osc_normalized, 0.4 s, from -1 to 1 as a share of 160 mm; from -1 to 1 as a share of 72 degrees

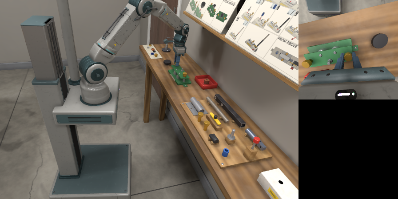R 536 314 68, -1 0 -100, -10 100 0, 24. Base. Camera 249 -942 679, 8 81 -58, 100 -6 6

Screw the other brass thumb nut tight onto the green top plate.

[-0.001, 0.002, -0.001, -0.006, -0.008, -0.665, 0.75, 0.000, 0.000, 0.000]
